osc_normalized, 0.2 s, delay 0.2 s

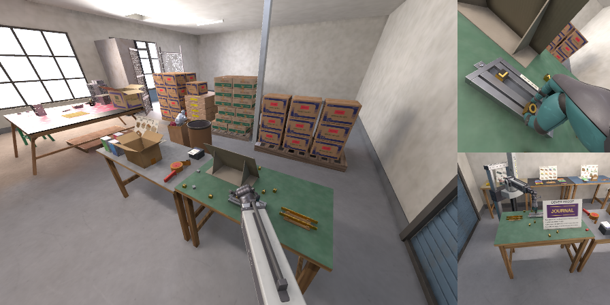R 623 -146 45, 0 0 -100, 69 -73 0, 7, tips 15 30 122, 15 67 123, 6 36 86, -8 31 78, -18 32 70. Base. Camera 41 146 786, 83 -23 -51, -27 -96 0

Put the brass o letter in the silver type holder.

[0.001, -0.003, 0.053, 0.002, 0.006, 0.000, 1.00, 0.000, 0.022, 0.000, 0.003, -0.016, 0.001, -0.002, -0.011, -0.022, 0.001, -0.005, -0.018, 0.007, 0.000, -0.023, 0.000, 0.000, 0.000]
